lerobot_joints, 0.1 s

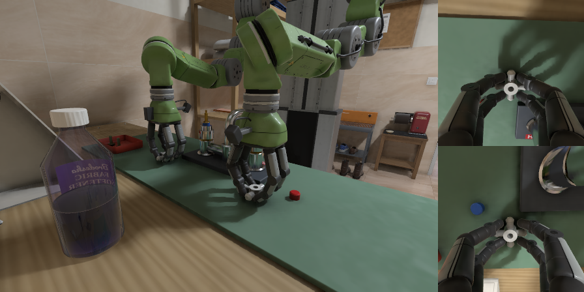R joints -6 17 27 57 135 127 52, 580 -143 29, 0 0 -100, 1 100 0, 22, tips 19 -20 146, 18 19 146, -18 18 146, -18 -18 147. L joints -6 12 51 30 142 114 -122, 589 149 30, 0 0 -100, 0 -100 0, 17, tips 19 17 147, 18 -16 147, -18 -16 147, -18 18 147. Torso joints 823. Base. Camera 911 328 228, -73 -62 -30, -65 76 0
{"right_j1.pos": -6.3, "right_j2.pos": 17.3, "right_j3.pos": 27.3, "right_j4.pos": 57.4, "right_j5.pos": 134.7, "right_j6.pos": 127.3, "right_j7.pos": 51.5, "right_grip.pos": 18, "right_thumb_x.pos": 18.6, "right_thumb_y.pos": -19.7, "right_thumb_z.pos": 146.1, "right_index_x.pos": 18.4, "right_index_y.pos": 18.7, "right_index_z.pos": 146.4, "right_middle_x.pos": -18.4, "right_middle_y.pos": 18.1, "right_middle_z.pos": 146.4, "right_ring_x.pos": -18.4, "right_ring_y.pos": -18.0, "right_ring_z.pos": 146.5, "left_j1.pos": -5.6, "left_j2.pos": 12.1, "left_j3.pos": 51.3, "left_j4.pos": 29.7, "left_j5.pos": 142.5, "left_j6.pos": 113.7, "left_j7.pos": -122.1, "left_grip.pos": 14, "left_thumb_x.pos": 18.8, "left_thumb_y.pos": 17.1, "left_thumb_z.pos": 146.9, "left_index_x.pos": 18.4, "left_index_y.pos": -16.2, "left_index_z.pos": 147.0, "left_middle_x.pos": -18.4, "left_middle_y.pos": -16.0, "left_middle_z.pos": 146.9, "left_ring_x.pos": -18.4, "left_ring_y.pos": 17.8, "left_ring_z.pos": 147.0, "t1.pos": 823.4, "forward.pos": 0.0, "left.pos": 0.0, "turn_left.pos": 0.0}

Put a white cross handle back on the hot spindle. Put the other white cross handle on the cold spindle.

{"right_j1.pos": -6.2, "right_j2.pos": 17.3, "right_j3.pos": 27.3, "right_j4.pos": 57.4, "right_j5.pos": 134.8, "right_j6.pos": 127.3, "right_j7.pos": 51.6, "right_grip.pos": 12, "right_thumb_x.pos": 18.6, "right_thumb_y.pos": -15.6, "right_thumb_z.pos": 146.1, "right_index_x.pos": 18.4, "right_index_y.pos": 14.2, "right_index_z.pos": 146.4, "right_middle_x.pos": -18.4, "right_middle_y.pos": 13.1, "right_middle_z.pos": 146.4, "right_ring_x.pos": -18.4, "right_ring_y.pos": -13.0, "right_ring_z.pos": 146.5, "left_j1.pos": -5.6, "left_j2.pos": 12.2, "left_j3.pos": 51.2, "left_j4.pos": 29.6, "left_j5.pos": 142.5, "left_j6.pos": 113.6, "left_j7.pos": -122.1, "left_grip.pos": 0, "left_thumb_x.pos": 18.8, "left_thumb_y.pos": 10.9, "left_thumb_z.pos": 146.9, "left_index_x.pos": 18.4, "left_index_y.pos": -10.2, "left_index_z.pos": 147.0, "left_middle_x.pos": -18.4, "left_middle_y.pos": -10.0, "left_middle_z.pos": 146.9, "left_ring_x.pos": -18.4, "left_ring_y.pos": 11.8, "left_ring_z.pos": 147.0, "t1.pos": 823.4, "forward.pos": 0.0, "left.pos": -0.1, "turn_left.pos": 0.0}
